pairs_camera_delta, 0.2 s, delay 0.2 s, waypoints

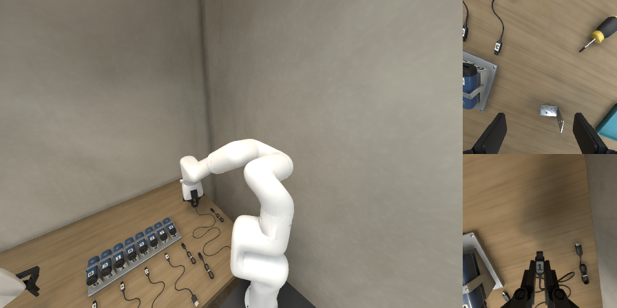R -202 268 849, 0 88 48, 92 -19 35, 12. L -620 440 430, 0 88 47, -42 43 -80, 89. Camera 735, 0 -88 -47

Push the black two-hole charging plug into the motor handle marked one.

R: position x=-1 y=-10 z=-9 rotation rx=-0.7 ry=-0.7 rz=-0.3 grip=-12 | L: position x=-1 y=+0 z=+0 rotation rx=-0.1 ry=+0.1 rz=+0.0
